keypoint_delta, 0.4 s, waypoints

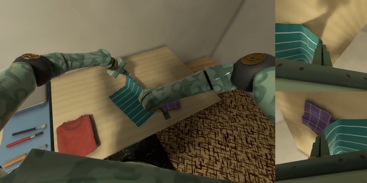R 116 546 338, 32 81 49, -60 57 -56, 2. L -71 546 538, 50 81 29, 60 -57 56, 2. Base. Head 8 54. Camera 1457, 0 81 59, 100 0 0

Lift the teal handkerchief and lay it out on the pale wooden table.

R411577425512489506519486512 L416578429511487504517485511 B500500500 E500500
